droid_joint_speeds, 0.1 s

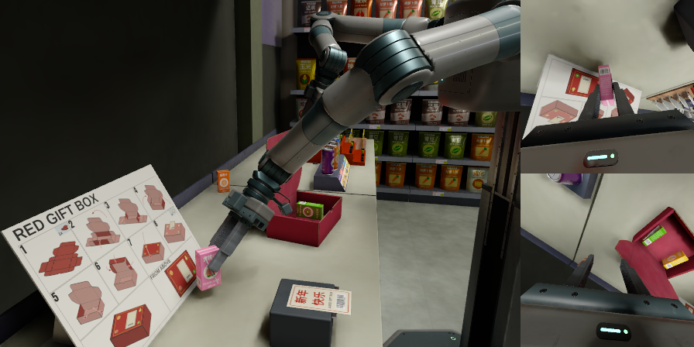R joints 103 37 -117 132 -115 84 90, 530 -218 278, 34 -23 -91, -10 96 -27, 64. L joints 80 32 -124 79 35 -58 -64, 782 362 86, 57 37 -73, -55 84 0, 29. Torso joints 883. Base. Camera 663 1136 499, 1 -96 -27, -100 -1 -1

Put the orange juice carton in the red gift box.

[0.09, 0.55, 0.01, -0.53, 0.00, -0.78, -1.39, 0.50, 0.03, 0.01, 0.01, 0.01, 0.03, -0.01, -0.04, 0.82, 0.000, 0.000, 0.000, 0.00]
